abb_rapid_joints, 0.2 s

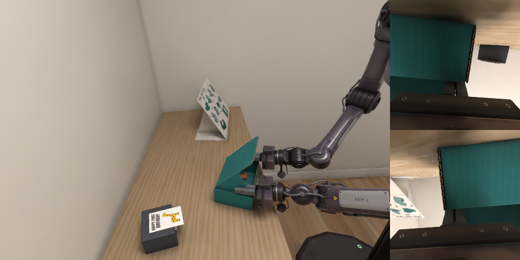R joints 5 3 -54 58 55 6 30, 540 -69 912, 99 -6 -13, 6 100 1, 2. L joints 14 20 -72 62 57 -5 46, 550 125 909, 99 -5 -14, 5 100 -1, 2. Torso joints 921. Base. Camera 483 673 1494, 31 -81 -50, -95 -29 -11
T_ROB_R: MoveAbsJ [4.9,3.4,-53.9,58.2,54.9,5.7,30.1], vmax, fine, tool0;
T_ROB_R: g_MoveTo 2.1;
T_ROB_L: MoveAbsJ [13.5,19.9,-72.1,62.4,56.7,-4.7,46.3], vmax, fine, tool0;
T_ROB_L: g_MoveTo 2.1;
Set_torso [920.7];
Set_base [0.0,0.0,0.0];

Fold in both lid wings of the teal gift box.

T_ROB_R: MoveAbsJ [4.8,3.4,-53.7,58.3,54.7,5.1,30.2], vmax, fine, tool0;
T_ROB_R: g_MoveTo 0.0;
T_ROB_L: MoveAbsJ [13.5,19.7,-71.9,62.3,56.8,-5.0,46.3], vmax, fine, tool0;
T_ROB_L: g_MoveTo 16.1;
